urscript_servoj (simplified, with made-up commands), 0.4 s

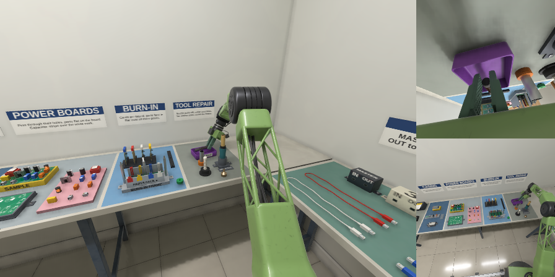R joints 6 43 70 28 80 60, 965 20 796, -14 48 -87, -96 -28 0, 16. Torso joints 288. Base. Head -10 22. Camera 32 179 1248, 91 -16 -37, -17 -99 0
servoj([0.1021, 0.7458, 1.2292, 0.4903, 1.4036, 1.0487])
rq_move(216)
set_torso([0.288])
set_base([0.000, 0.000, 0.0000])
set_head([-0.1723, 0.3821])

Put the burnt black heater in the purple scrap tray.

servoj([0.1021, 0.7571, 1.2641, 0.4950, 1.3569, 1.0227])
rq_move(255)
set_head([-0.1752, 0.3823])
